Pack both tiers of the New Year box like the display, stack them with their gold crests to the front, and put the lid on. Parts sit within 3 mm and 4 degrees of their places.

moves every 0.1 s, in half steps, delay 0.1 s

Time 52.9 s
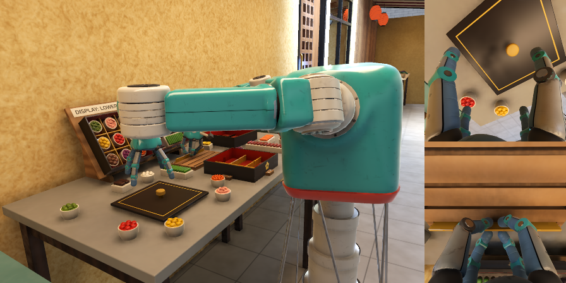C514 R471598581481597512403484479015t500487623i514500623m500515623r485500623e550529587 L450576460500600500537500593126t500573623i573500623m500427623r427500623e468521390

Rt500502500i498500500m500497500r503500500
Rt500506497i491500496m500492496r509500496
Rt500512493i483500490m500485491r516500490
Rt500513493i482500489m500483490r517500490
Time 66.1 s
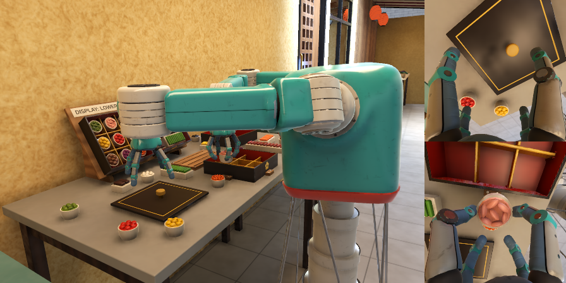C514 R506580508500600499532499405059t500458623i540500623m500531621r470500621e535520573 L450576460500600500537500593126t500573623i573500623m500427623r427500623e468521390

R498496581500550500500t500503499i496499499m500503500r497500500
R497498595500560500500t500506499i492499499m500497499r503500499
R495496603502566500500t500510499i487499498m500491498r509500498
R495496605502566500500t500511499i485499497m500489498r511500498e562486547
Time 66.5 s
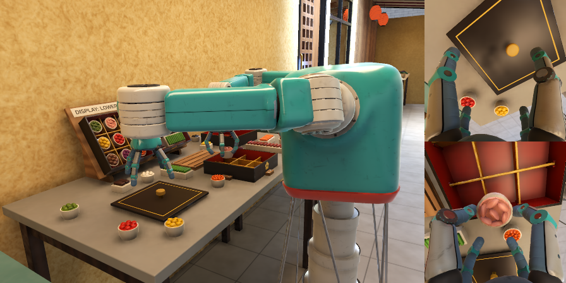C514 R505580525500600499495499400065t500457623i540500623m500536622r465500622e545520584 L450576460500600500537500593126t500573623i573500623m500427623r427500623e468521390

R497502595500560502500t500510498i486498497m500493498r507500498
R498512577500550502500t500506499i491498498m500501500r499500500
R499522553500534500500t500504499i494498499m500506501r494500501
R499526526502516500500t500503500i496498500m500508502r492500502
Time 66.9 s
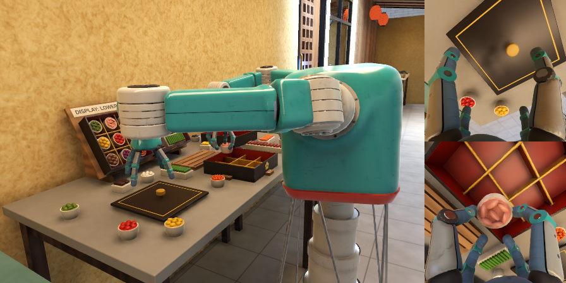C514 R504582546500600499451499413055t500458623i539500623m500527620r473500620e558519593 L450576460500600500537500593126t500573623i573500623m500427623r427500623e468522390

R500520508502506500500t500502500i498498500m500508502r493500502
R502508500t500502500i499498500r494500501
Rt500504499i496498499m500502500r498500500
Rt500507499i491498498m500495499r504500499
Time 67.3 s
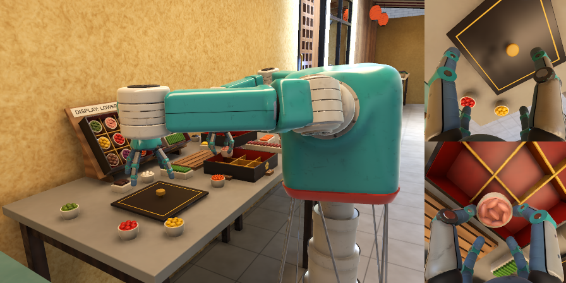C514 R503587549500600500444500417065t500457623i541500623m500536623r465500623e559521594 L450576460500600500537500593126t500573623i573500623m500427623r427500623e468522390

R500496498t500510499i485498497m500490498r510500498
Rt500510499i485498497
Rt500508499i488498498m500496499r504500499
Rt500505500i492498499m500503501r497500501
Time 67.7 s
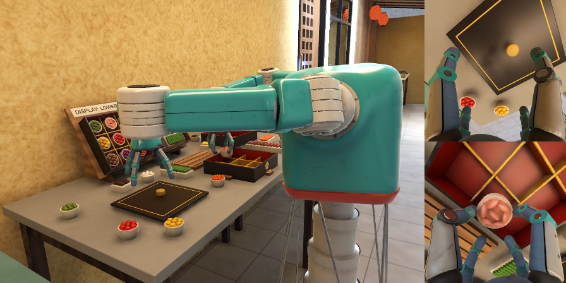C514 R503587549500600500444500417057t500458623i539500623m500529621r471500621e559521593 L450576460500600500537500593126t500573623i573500623m500427623r427500623e468522390

R500496498t500503499i495498499m500507501r494500501
Rt500502500i497498500m500508502r492500502
R502496498t500502500i499498500m500507501r493500501
Ri498498500
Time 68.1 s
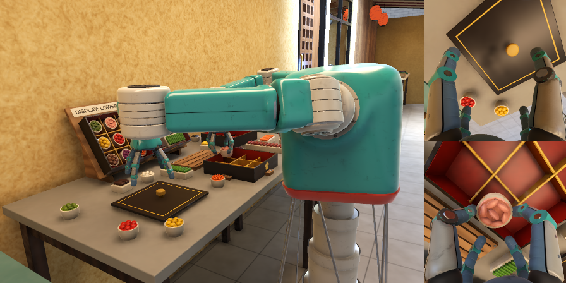C514 R503586549500600500445500417062t500457623i540500623m500533622r468500622e559521593 L450576460500600500537500593126t500573623i573500623m500427623r427500623e468522390

R502498500t500506499i493498499m500497499r502500499
R500506500498500500500t500510498i487498497m500491498r509500498
R500514502t500511498i484498497m500488498r512500498
R500522502t500512498i483498497m500490498r510500498
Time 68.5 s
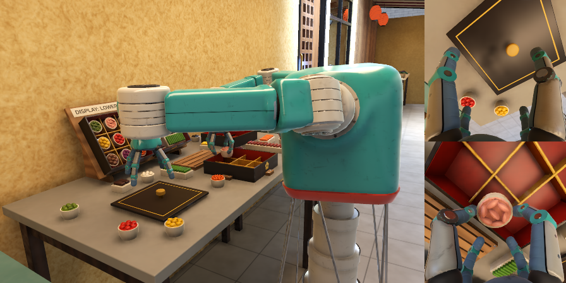C514 R503587549500600499444499417061t500458623i540500623m500533622r467500622e559521593 L450576460500600500537500593126t500573623i573500623m500427623r427500623e468522390

R500526500498500502500t500509499i487498498m500498500r503500500
R500526498t500507499i491498499m500503501r497500501
R498524500500500500500t500506499i493498499m500507501r493500501
R498520500t500505499i495498499m500507501r493500501
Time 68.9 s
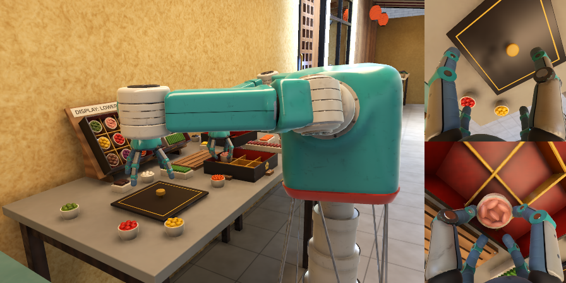C514 R503593549499600498445498417055t500458623i539500623m500526621r474500621e559525593 L450576460500600500537500593126t500573623i573500623m500427623r427500623e468522390

R500514500t500504500i495499499m500506501r494500501
R500506498i496499500m500504501r496500501
R500500498t500503500i496499500m500503501r497500501
Ri495499500
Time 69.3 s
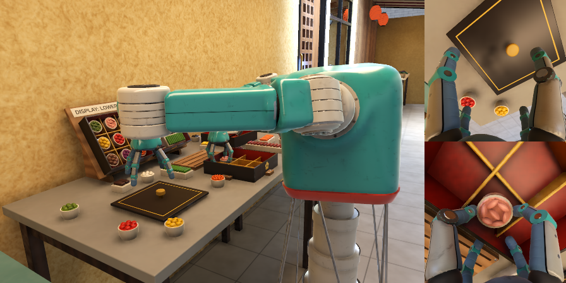C514 R502597549500600498445498417062t500458623i540500623m500533622r467500622e558527593 L450576460500600500537500593126t500573623i573500623m500427623r427500623e468522390

Rt500504499i494499499
Rt500503500i495499500m500499500r501500500
Rt500501500i498500500r501500500
Rt500499500i501500500m500501500r499500500
Rt500498500i502500500m500503500r497500500
Rt500497500i504500500m500504500r496500500
Rt500496500i505500500m500505500r495500500
Rt500495500i506500500m500510500r490500500
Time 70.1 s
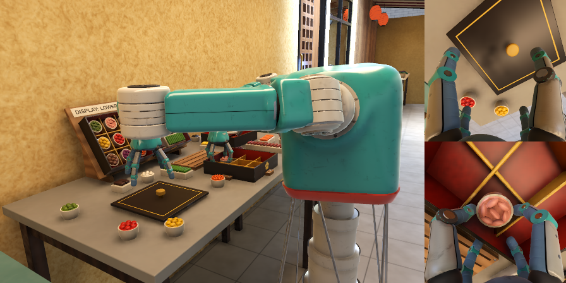C514 R502597549500600498445498417067t500456623i543500623m500536623r464500623e558527593 L450576460500600500537500593126t500573623i573500623m500427623r427500623e468522390

Rt500498500i503500500
Rt500501500i501500500r493500500
Rt500501500
R502496500
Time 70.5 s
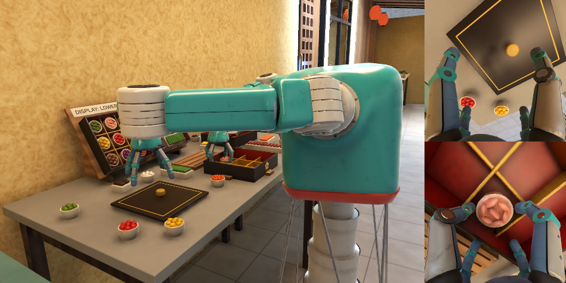C514 R502597549500600498445498417079t500452623i547500623m500545623r455500623e558527593 L450576460500600500537500593126t500573623i573500623m500427623r427500623e468522390

R502486500
R502472498
R502452498
R502440498
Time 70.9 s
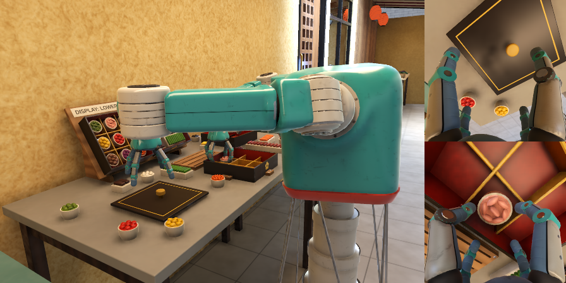C514 R502594549500600498445498417079t500453623i547500623m500546623r454500623e558526593 L450576460500600500537500593126t500573623i573500623m500427623r427500623e468522390

R500448500
R502466498e502476500
R502482498e500488500
Re500496500
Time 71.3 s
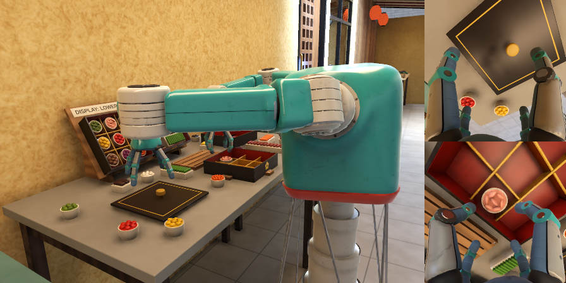C514 R502584549500600498445498417079t500453623i547500623m500546623r454500623e559520593 L450576460500600500537500593126t500573623i573500623m500427623r427500623e468522390

hold
hold
R502498500
hold
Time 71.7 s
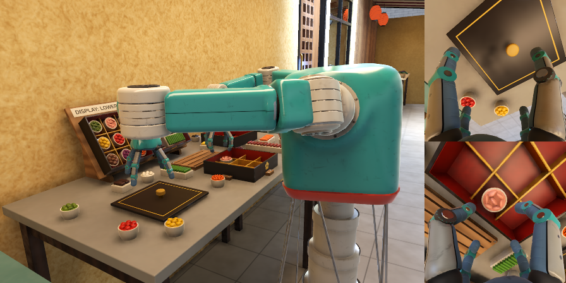C514 R502584549500600498445498417079t500453623i547500623m500546623r454500623e559519593 L450576460500600500537500593126t500573623i573500623m500427623r427500623e468522390

B498500496
B492500483
B483500466
R508494500 B476500451
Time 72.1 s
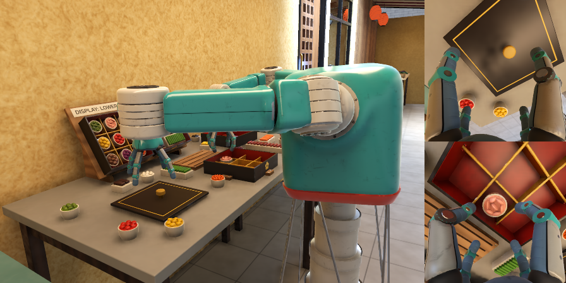C514 R507584550500600498442499419079t500453623i547500623m500546623r454500623e563519593 L452576463500600500540500592126t500573623i573500623m500427623r427500623e468522391

L504494501 B471499439
B469498431
B470496427
R500498500 L500498500 B474495428
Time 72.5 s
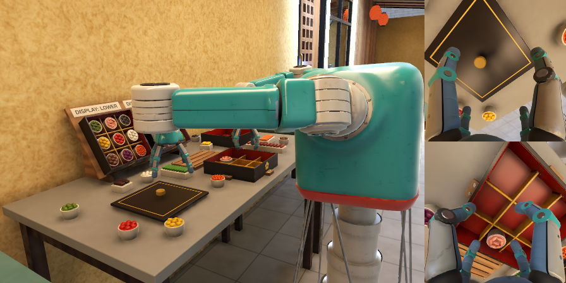C514 R532584553499600498431498427079t500453623i547500623m500546623r454500623e592519588 L466576474500600500552500586126t500573623i573500623m500427623r427500623e471522400

B480493434
B488492450
L498500500
hold
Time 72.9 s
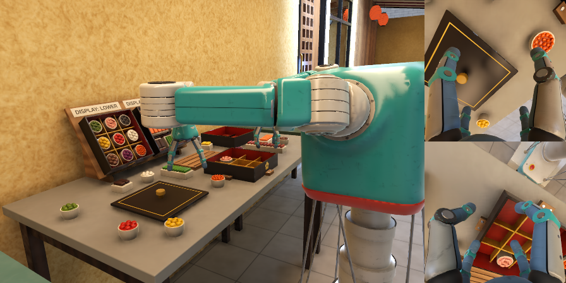C514 R552583555499600499423498437079t500453623i547500623m500546623r454500623e617519581 L476575485500600500562500578126t500573623i573500623m500427623r427500623e472522412

R496498497 L497500495
hold
hold
hold
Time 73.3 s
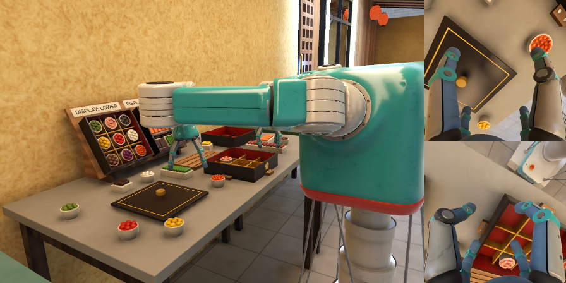C514 R553583555499600499422498438079t500453623i547500623m500546623r454500623e620519580 L476576486500600500563500577126t500573623i573500623m500427623r427500623e471522414

hold
L502496498
hold
hold
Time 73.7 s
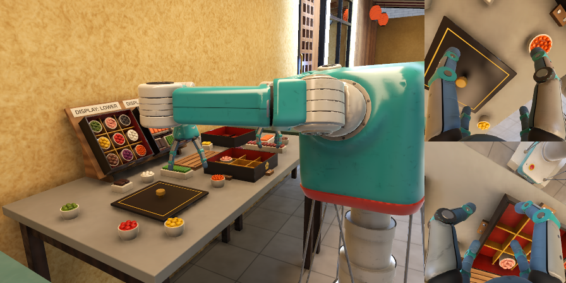C514 R553584555499600499422498438079t500453623i547500623m500546623r454500623e620519580 L476576486500600500563500577126t500573623i573500623m500427623r427500623e471522414

R498486502t500496500i504500500m500505501r495500501 L501486496500498500500t500492500i492500500m500508500r508500500 B500500500
R495474505500498500500 L502474492500494500500t500488500i488500500m500512500r512500500
R489474512500496500500m500504500r496500500 L504470478500486500500t500489500i489500500m500511500r511500500
R478482520500494500500 L503476464500478500500t500491499i489500499m500511499r511500499
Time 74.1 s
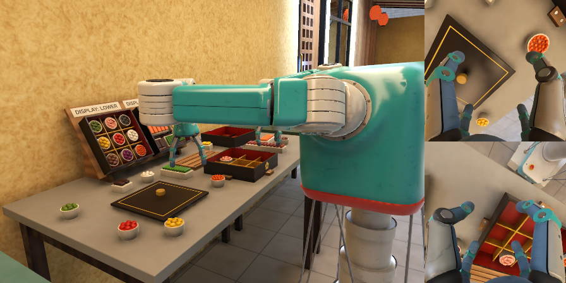C514 R552580556499600498422499437086t500450623i550500624m500550624r450500624e620518580 L476572485500600500561500579114t500564623i564500624m500436624r436500624e471520413

R468488528500492500500 L502486460500474500500t500494500i489500500m500511500r511500500
R462492537502490500500 L503494454500472500500t500495500i496500500m500504500r504500500
R446496554502486500500 L505496438500460500500t500495500i495500500m500505500r505500500
R429496567500482500500 L507496418500446500500t500499501i494500500m500506500r506500500
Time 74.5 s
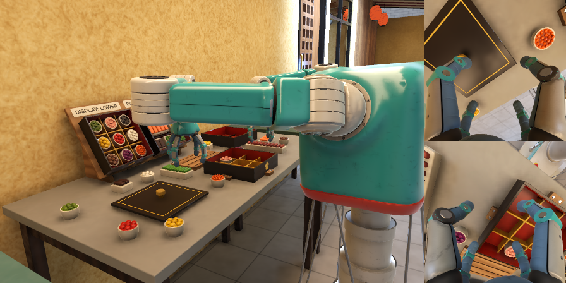C514 R544579564500600499427499432088t500449623i551500624m500551623r449500623e615518579 L476570476500600500542500591096t500556623i554500623m500446623r446500623e470518405

R427494567500480500500 L505498405500438500500t500489501i475500498m500525498r525500498
R437494558502482500500 L506498401498436500500t500498500i499500500m500501500r501500500
R456496544502488500500 L508496404498436500500t500492499i493500499m500507499r507500499
R469498532502492500500 L506496409500440500500t500502499i511500500m500489500r489500500
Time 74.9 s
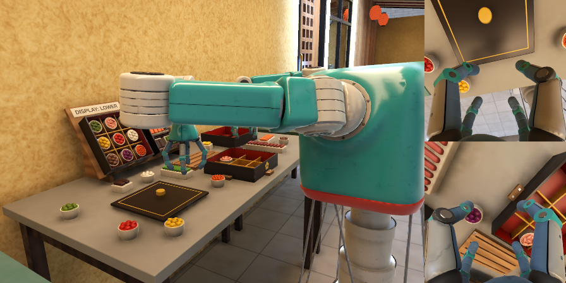C514 R529579579500600499437499422088t500449623i551500624m500551623r449500623e602521574 L477570455500600500497500600078t500549624i542500623m500458623r458500623e470516385

R467504532502492502500 L507496426500452500500
R462514537502490502500 L505498446500464500500
R464538535502490500500 L503502454498468498500t500502500
R472554527500492500500 L504508452498468498500
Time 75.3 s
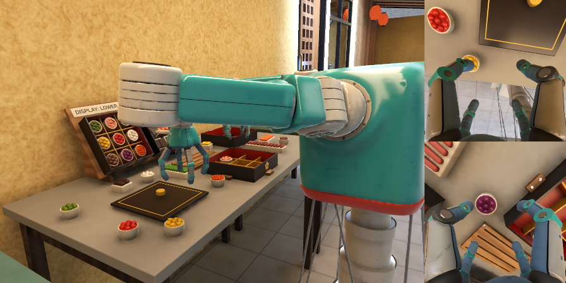C514 R521582587500600499442499418088t500449623i551500623m500551623r449500623e592523569 L478570440500600500463500593087t500550623i550500623m500450623r450500623e475513369

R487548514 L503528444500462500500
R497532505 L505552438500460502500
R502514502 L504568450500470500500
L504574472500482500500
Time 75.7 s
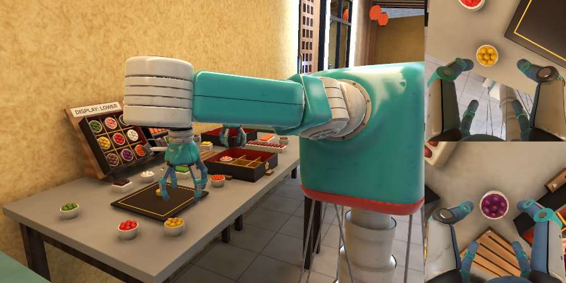C514 R518592589500600499445499417088t500449623i551500624m500551623r449500623e585529563 L479579428500600500438500579088t500551623i551500623m500449623r449500623e480511358

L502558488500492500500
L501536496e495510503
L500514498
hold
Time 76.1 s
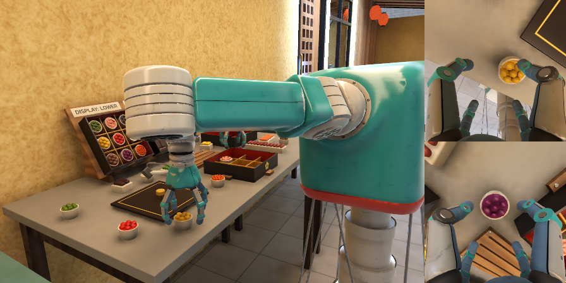C514 R518592590500600499445499417088t500449623i551500623m500551623r449500623e585529563 L479591425500600500434500575088t500551623i551500623m500449623r449500623e480515356

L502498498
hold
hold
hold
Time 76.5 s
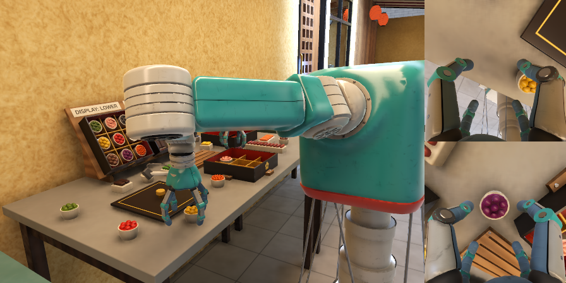C514 R518592590500600499444499417088t500449623i551500623m500551623r449500623e585529563 L479591425500600500434500575088t500551623i551500623m500449623r449500623e480515356

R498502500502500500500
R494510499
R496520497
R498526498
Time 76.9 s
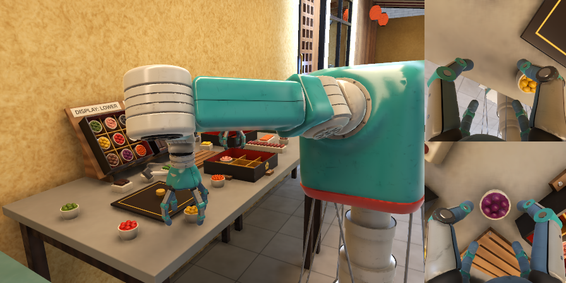C514 R517594589500600500444500417088t500449623i551500624m500551623r449500623e584530562 L479591425500600500434500575088t500551623i551500623m500449623r449500623e480515356

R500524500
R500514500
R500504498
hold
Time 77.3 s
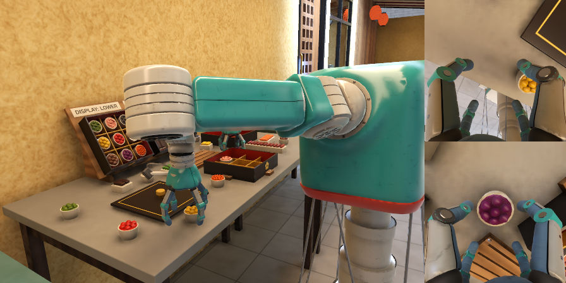C514 R517599589500600500445500417088t500449623i551500623m500551623r449500623e582533560 L479591425500600500434500575088t500551623i551500623m500449623r449500623e480515356

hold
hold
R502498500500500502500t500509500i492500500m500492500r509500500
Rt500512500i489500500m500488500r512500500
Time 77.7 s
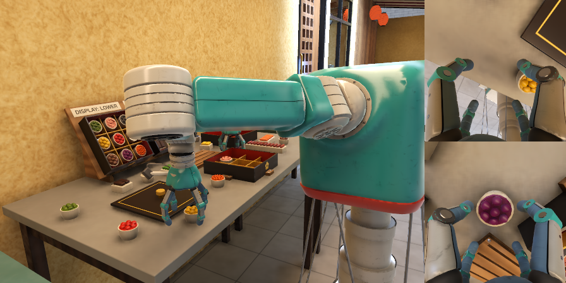C514 R517599589500600500445500417088t500450623i551500624m500551623r449500623e582533560 L479591425500600500434500575088t500551623i551500623m500449623r449500623e480515356

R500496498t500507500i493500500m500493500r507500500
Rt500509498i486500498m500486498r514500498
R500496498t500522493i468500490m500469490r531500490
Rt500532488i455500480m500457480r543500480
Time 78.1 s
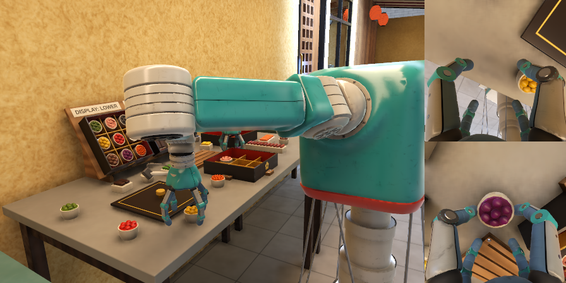C514 R517599589499600500445499417064t500459623i541500623m500537622r463500622e583533561 L479591425500600500434500575088t500551623i551500623m500449623r449500623e480515356

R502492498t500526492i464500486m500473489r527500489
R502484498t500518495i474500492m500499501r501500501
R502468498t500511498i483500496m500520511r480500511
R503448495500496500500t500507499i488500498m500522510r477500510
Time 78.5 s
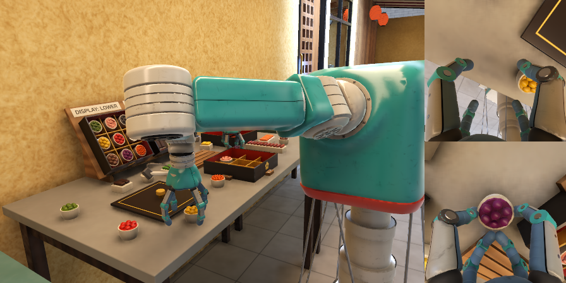C514 R517597589499600500445499417036t500461622i540500623m500510614r490500614e583533561 L479591425500600500434500575088t500551623i551500623m500449623r449500623e480515356

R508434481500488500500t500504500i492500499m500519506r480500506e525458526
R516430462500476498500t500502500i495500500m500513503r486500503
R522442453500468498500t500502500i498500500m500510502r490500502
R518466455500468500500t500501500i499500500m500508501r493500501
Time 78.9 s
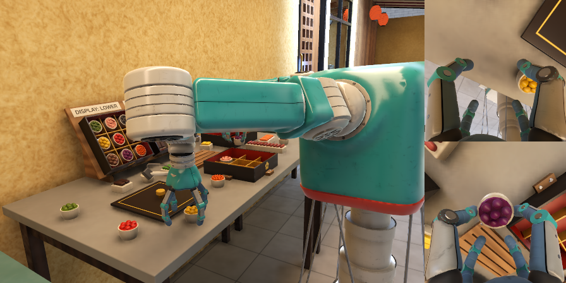C514 R519583584500600500456500410060t500459623i541500623m500532622r467500622e588525566 L479591425500600500434500575088t500551623i551500623m500449623r449500623e480515356

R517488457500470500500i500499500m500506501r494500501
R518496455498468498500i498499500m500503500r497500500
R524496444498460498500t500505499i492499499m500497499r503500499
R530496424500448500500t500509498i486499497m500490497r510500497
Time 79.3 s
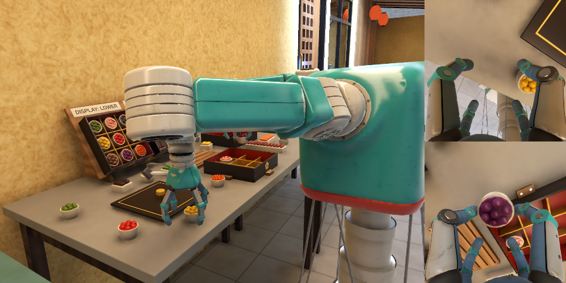C514 R523581573500600500480500402066t500459623i543500623m500538623r461500623e594522570 L479591425500600500434500575088t500551623i551500623m500449623r449500623e480515356

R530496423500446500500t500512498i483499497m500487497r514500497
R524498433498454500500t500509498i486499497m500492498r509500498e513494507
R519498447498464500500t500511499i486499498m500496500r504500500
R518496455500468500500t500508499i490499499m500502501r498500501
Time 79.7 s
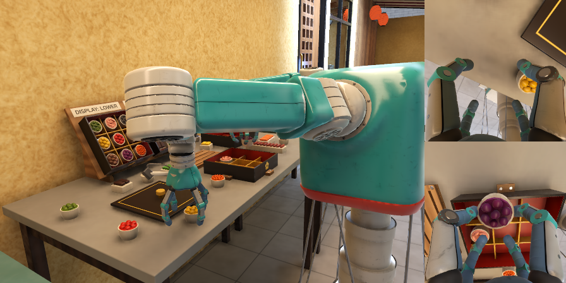C514 R528581558500600499517499401054t500460623i541500623m500527620r473500620e598521573 L479591425500600500434500575088t500551623i551500623m500449623r449500623e480516356

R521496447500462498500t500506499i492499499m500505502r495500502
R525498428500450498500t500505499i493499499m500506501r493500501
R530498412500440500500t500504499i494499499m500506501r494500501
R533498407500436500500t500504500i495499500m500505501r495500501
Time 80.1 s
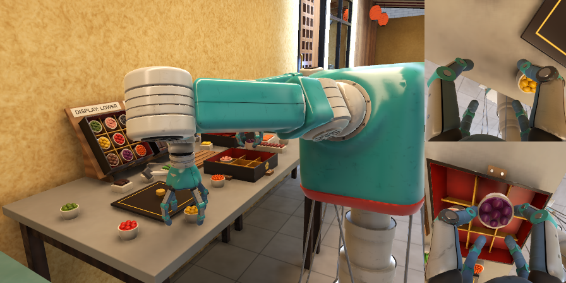C514 R533581544500600500549500413058t500460623i542500623m500532622r468500622e599521573 L479591425500600500434500575088t500551623i551500623m500449623r449500623e480516356

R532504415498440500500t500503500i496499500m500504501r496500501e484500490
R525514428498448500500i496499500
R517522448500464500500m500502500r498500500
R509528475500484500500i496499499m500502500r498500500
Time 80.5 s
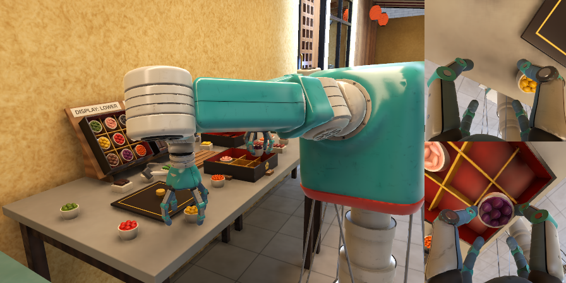C514 R539583526500600499581499441063t500460623i543500623m500536623r464500623e596521571 L479591425500600500434500575088t500551623i551500623m500449623r449500623e480515356

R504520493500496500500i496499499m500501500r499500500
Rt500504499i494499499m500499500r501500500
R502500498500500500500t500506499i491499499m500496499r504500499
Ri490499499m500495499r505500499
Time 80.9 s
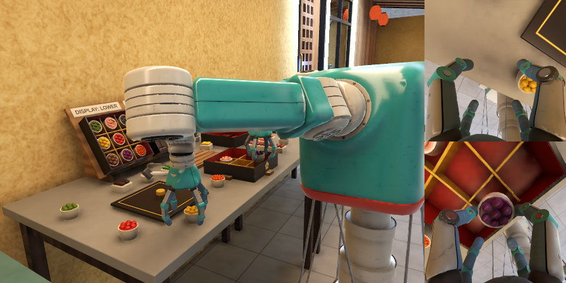C514 R540587525500600500583499445063t500460623i543500623m500537623r463500623e595524571 L479591425500600500434500575088t500551623i551500623m500449623r449500623e480515356

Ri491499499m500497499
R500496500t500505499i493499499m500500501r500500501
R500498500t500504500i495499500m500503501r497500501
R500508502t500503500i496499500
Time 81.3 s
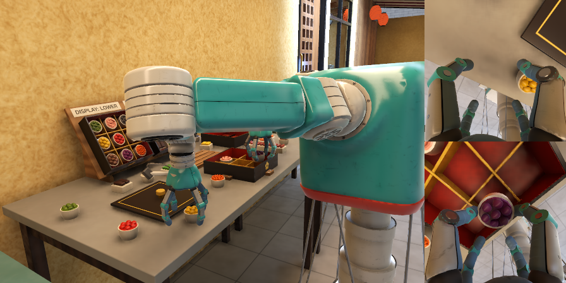C514 R540587525500600499583499445060t500460623i542500623m500534623r467500622e595524571 L479591425500600500434500575088t500551623i551500623m500449623r449500623e480515356

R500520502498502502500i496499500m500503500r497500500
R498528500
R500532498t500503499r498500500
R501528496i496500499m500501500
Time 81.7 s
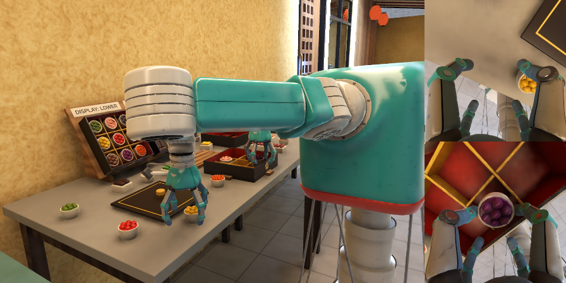C514 R540592525500600498583499444064t500460624i543500623m500537623r464500623e595527571 L479591425500600500434500575088t500551623i551500623m500449623r449500623e480515356

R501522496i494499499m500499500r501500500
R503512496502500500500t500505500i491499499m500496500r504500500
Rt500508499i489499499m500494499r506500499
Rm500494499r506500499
